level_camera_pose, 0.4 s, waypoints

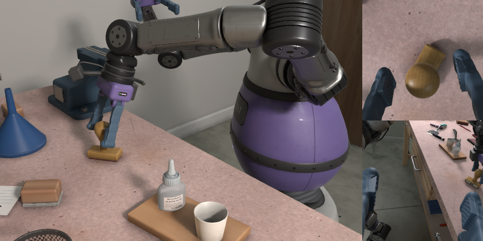R -67 200 1164, 42 27 -87, -91 9 -41, 100. L -171 383 759, -31 94 -14, -50 -4 86, 73. Camera 447, 0 42 91, 100 0 0
R483550541542527413409509459100 L457596440469594486450496586073

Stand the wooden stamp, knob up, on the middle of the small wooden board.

L457596440468594486450496586034
